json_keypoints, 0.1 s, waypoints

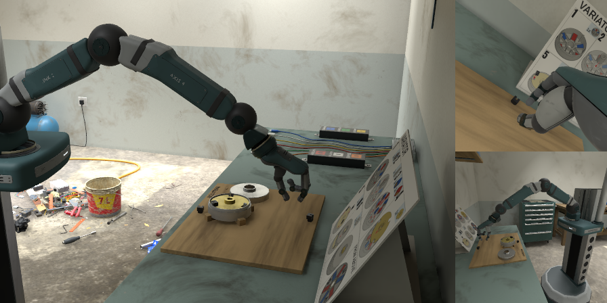R 801 -36 900, 9 12 -99, 97 -24 6, 9, tips 15 29 124, 16 63 125, 7 43 73. Base. Camera 773 -1189 1382, -11 95 -31, 99 12 0
{"arm": {"points": [790.2, -50.3, 1018.7, 786.9, -32.7, 899.2, 815.2, -39.7, 900.9], "thumb": [15.2, 28.9, 123.6], "index": [15.6, 62.7, 124.7], "middle": [6.5, 43.4, 72.7]}, "base": [0.0, 0.0, 0.000]}

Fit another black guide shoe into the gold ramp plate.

{"arm": {"points": [814.2, -66.5, 1008.8, 811.9, -35.7, 891.9, 839.7, -47.0, 892.2], "thumb": [15.2, 25.9, 124.6], "index": [15.6, 64.7, 125.7], "middle": [5.7, 43.4, 73.7]}}
